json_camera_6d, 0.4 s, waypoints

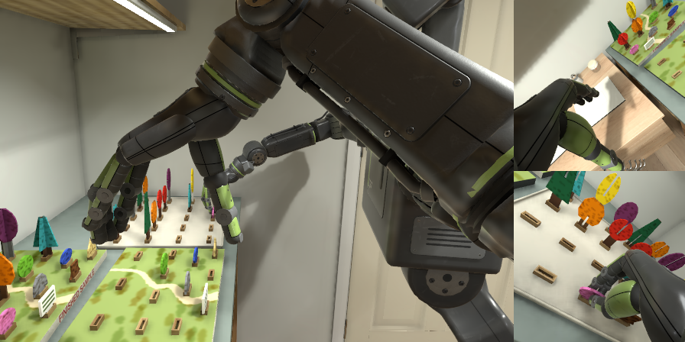R -139 121 1178, -16 96 22, -99 -14 -9, 0, tips 15 38 125, 24 52 126, 6 52 126, -10 41 66, -22 39 59. L -81 55 359, -2 97 24, 99 5 -12, 96, tips 15 12 123, 21 -106 124, 4 -106 125, -13 -107 122, -28 -104 102. Base. Camera 1282, 2 -97 -24
{"right": {"position": [-0.139, 0.121, 1.178], "rotation": [0.052, 0.227, -0.973, -0.986, -0.145, -0.086], "gripper": 0.000, "thumb": [0.015, 0.038, 0.125], "index": [0.024, 0.052, 0.126], "middle": [0.006, 0.052, 0.126], "ring": [-0.010, 0.041, 0.066], "little": [-0.022, 0.039, 0.059]}, "left": {"position": [-0.081, 0.055, 0.359], "rotation": [0.126, -0.233, 0.964, 0.992, 0.051, -0.117], "gripper": 0.096, "thumb": [0.015, 0.012, 0.123], "index": [0.021, -0.106, 0.124], "middle": [0.004, -0.106, 0.125], "ring": [-0.013, -0.107, 0.122], "little": [-0.028, -0.104, 0.102]}, "base": [0.000, 0.000, 0.000]}

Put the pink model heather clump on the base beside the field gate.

{"right": {"position": [-0.139, 0.084, 1.159], "rotation": [0.060, 0.230, -0.971, -0.986, -0.136, -0.093], "gripper": 0.000, "thumb": [0.021, 0.078, 0.101], "index": [0.018, 0.031, 0.115], "middle": [0.004, 0.031, 0.112], "ring": [-0.010, 0.041, 0.061], "little": [-0.021, 0.040, 0.056]}, "left": {"position": [-0.081, 0.055, 0.359], "rotation": [0.125, -0.233, 0.964, 0.992, 0.052, -0.116], "gripper": 0.096, "thumb": [0.015, 0.012, 0.123], "index": [0.021, -0.106, 0.124], "middle": [0.004, -0.106, 0.125], "ring": [-0.013, -0.107, 0.122], "little": [-0.028, -0.104, 0.102]}, "base": [0.000, 0.000, 0.000]}
